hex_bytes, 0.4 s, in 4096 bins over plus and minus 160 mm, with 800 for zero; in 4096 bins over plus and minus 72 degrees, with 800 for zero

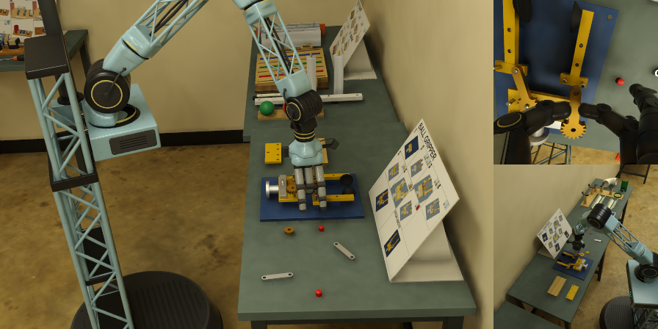R 108 1023 1526, 1 100 0, 11 0 -99, 9, tips 0 -19 157, 30 95 176, 0 14 160, -30 98 176. Camera 1113, -4 52 85, 100 7 0

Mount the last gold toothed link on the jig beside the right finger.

88A6758498067FCA90FFF800800800800800800800800800800800800
